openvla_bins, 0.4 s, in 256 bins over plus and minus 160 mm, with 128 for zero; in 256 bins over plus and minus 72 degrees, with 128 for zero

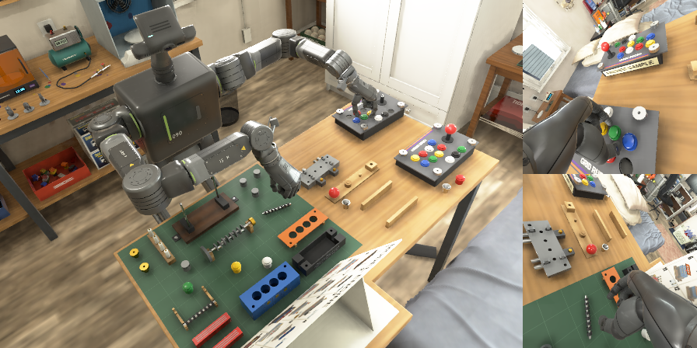R 64 51 1133, -13 64 75, 93 35 -14, 19, tips 14 23 124, 15 71 126, 6 43 74, -10 41 66, -22 39 60. L 379 -221 1408, 9 70 70, -97 -9 21, 19, tips 15 -24 124, 15 -71 126, 7 -43 68, -10 -40 60, -22 -40 55. Base. Camera 1735, -10 -70 -70

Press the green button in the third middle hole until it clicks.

128 128 128 128 128 128 50 128 128 128 128 128 128 128 128 128 128 128 128 128 128 128 127 122 123 129 125 131 51 128 128 128 128 128 128 128 128 130 128 128 130 128 128 129 128 128 128
